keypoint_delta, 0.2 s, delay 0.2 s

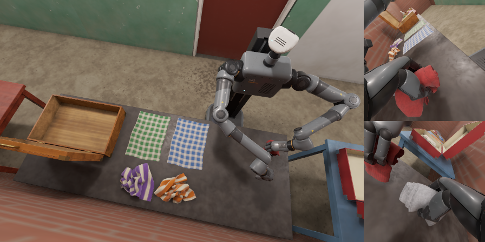R 556 1147 122, 2 100 0, 96 -2 -27, 21, tips 16 26 123, 25 63 124, 6 65 124, -14 58 121. L 643 1144 293, 0 100 0, 100 0 -6, 20, tips 17 -27 124, 25 -63 125, 6 -63 125, -13 -57 121. Base. Camera 1999, 2 92 39, 100 -3 0

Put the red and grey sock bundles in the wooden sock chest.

R480462500505499503494500498t500501500i500498500m500500500r500500500 L505462455486500505516500495t500497499i500502499m500501499r500501500 B500500500
